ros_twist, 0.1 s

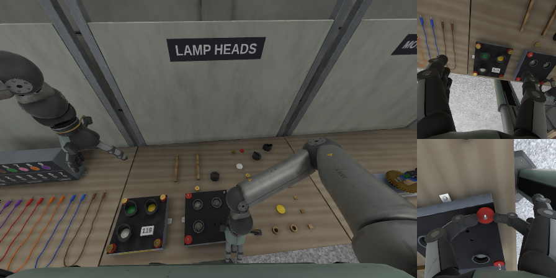R 248 -103 68, 0 0 -100, -100 6 0, 23, tips 0 -23 129, 23 83 143, 0 18 130, -23 83 143. L 425 381 390, -1 0 -100, 17 -98 0, 126, tips 0 76 145, 23 -74 147, 0 -74 147, -23 -74 147. Base. Camera 135 1 801, 69 -1 -73, -1 -100 0

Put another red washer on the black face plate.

right_twist: {linear: {x: 0.002, y: 0.000, z: -0.028}, angular: {x: 0.00, y: 0.00, z: 0.00}}
right_gripper: {position: 0.009}
right_thumb: {thumb_x: 0.000, thumb_y: 0.000, thumb_z: 0.000}
right_index: {index_x: 0.000, index_y: 0.000, index_z: 0.000}
right_middle: {middle_x: 0.000, middle_y: 0.000, middle_z: 0.000}
right_ring: {ring_x: 0.000, ring_y: 0.000, ring_z: 0.000}
left_twist: {linear: {x: 0.000, y: 0.000, z: 0.000}, angular: {x: 0.00, y: 0.00, z: 0.00}}
left_gripper: {position: 0.126}
left_thumb: {thumb_x: 0.000, thumb_y: 0.000, thumb_z: 0.000}
left_index: {index_x: 0.000, index_y: 0.000, index_z: 0.000}
left_middle: {middle_x: 0.000, middle_y: 0.000, middle_z: 0.000}
left_ring: {ring_x: 0.000, ring_y: 0.000, ring_z: 0.000}
cmd_vel: {linear: {x: 0.000, y: 0.000}, angular: {z: 0.00}}
